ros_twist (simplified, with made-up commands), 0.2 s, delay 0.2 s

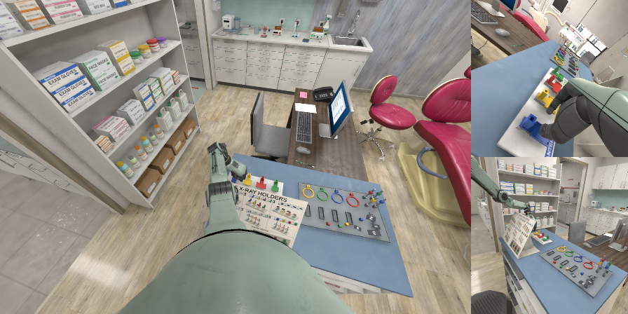R 679 0 61, 0 1 -100, -24 -97 -1, 14, tips 19 33 149, 20 79 150, 8 53 90, -13 48 79. Base. Camera 108 2 943, 64 2 -77, 3 -100 0

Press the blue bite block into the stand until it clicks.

twist: {linear: {x: -0.001, y: 0.000, z: -0.032}, angular: {x: -0.04, y: 0.00, z: 0.00}}
gripper: {position: 0.013}
thumb: {thumb_x: 0.000, thumb_y: 0.000, thumb_z: 0.000}
index: {index_x: 0.000, index_y: 0.000, index_z: 0.000}
middle: {middle_x: 0.000, middle_y: 0.000, middle_z: 0.000}
ring: {ring_x: 0.000, ring_y: 0.000, ring_z: 0.000}
cmd_vel: {linear: {x: 0.000, y: 0.000}, angular: {z: 0.00}}
